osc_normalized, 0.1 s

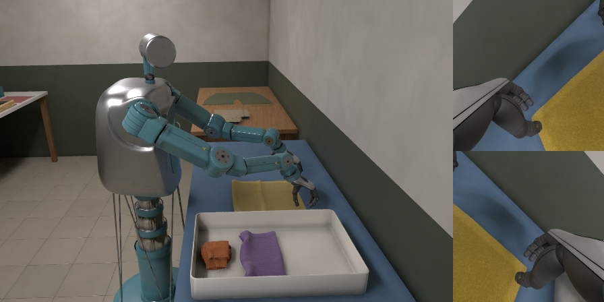R 665 -118 36, -3 0 -100, 100 1 -3, 36, tips 15 22 124, 21 72 126, 4 72 125. L 661 140 36, -3 0 -100, -100 -1 3, 35, tips 15 -22 124, 21 -72 126, 4 -72 125. Base. Camera 325 -1420 791, 2 93 -37, 100 -2 -2

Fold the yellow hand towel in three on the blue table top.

[-0.004, 0.004, -0.040, 0.000, 0.000, 0.000, 0.25, 0.000, 0.000, 0.000, 0.000, 0.000, 0.000, 0.000, 0.000, 0.000, -0.001, 0.001, -0.041, 0.000, 0.000, 0.000, 0.27, 0.000, 0.000, 0.000, 0.000, 0.000, 0.000, 0.000, 0.000, 0.000, 0.000, 0.000, 0.000]
